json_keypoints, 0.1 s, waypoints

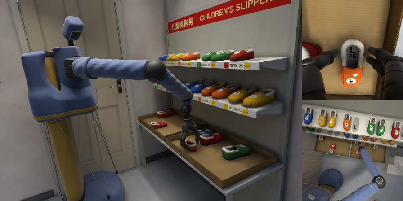R 766 -452 52, 2 -16 -99, -99 -11 0, 81, tips 0 -52 176, 15 51 178, -15 51 178. Base. Camera 171 -1548 729, 27 93 -26, 95 -31 -9
{"arm": {"points": [764.4, -432.9, 170.1, 816.3, -446.8, 51.5, 716.2, -457.8, 51.8], "thumb": [0.0, -52.4, 176.3], "index": [15.2, 50.6, 177.8], "middle": [-15.2, 50.9, 178.2]}, "base": [0.0, 0.0, 0.000]}

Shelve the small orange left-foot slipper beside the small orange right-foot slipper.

{"arm": {"points": [764.2, -420.3, 162.6, 817.1, -446.5, 46.6, 716.9, -457.7, 47.3], "thumb": [0.0, -53.2, 176.4], "index": [15.2, 51.0, 177.8], "middle": [-15.2, 51.6, 178.2]}, "base": [0.1, 0.1, 0.000]}
